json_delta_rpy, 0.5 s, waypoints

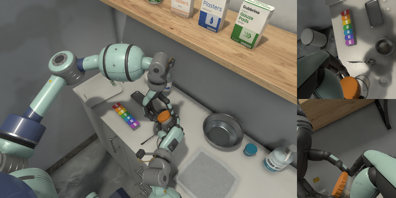R 541 60 1030, 51 79 -34, 84 -37 41, 28, tips 13 18 124, 14 77 125, 6 46 63, -10 43 56. L 546 77 1043, 10 -61 -78, 42 -69 59, 51, tips 17 -14 124, 22 -79 126, 4 -80 126, -13 -72 121. Camera 226 -186 1647, 43 46 -78, 71 -70 -2

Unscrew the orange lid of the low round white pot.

{"right": {"position": {"x": 0.7, "y": 1.1, "z": -0.1}, "rotation": {"roll": 0.4, "pitch": 0.5, "yaw": -0.4}, "grip": 0.14, "thumb": {"thumb_x": 4.7, "thumb_y": 40.0, "thumb_z": -14.0}, "index": {"index_x": 6.6, "index_y": -39.9, "index_z": -14.0}, "middle": {"middle_x": 0.0, "middle_y": 0.1, "middle_z": 0.0}, "ring": {"ring_x": 0.0, "ring_y": 0.0, "ring_z": -0.1}}, "left": {"position": {"x": 0.2, "y": -2.4, "z": 0.5}, "rotation": {"roll": 8.3, "pitch": -19.2, "yaw": -28.5}, "grip": 0.62, "thumb": {"thumb_x": -0.2, "thumb_y": 5.0, "thumb_z": -0.2}, "index": {"index_x": 0.0, "index_y": -5.9, "index_z": -0.3}, "middle": {"middle_x": -0.2, "middle_y": -6.4, "middle_z": 0.0}, "ring": {"ring_x": 0.1, "ring_y": -7.2, "ring_z": -0.1}}}
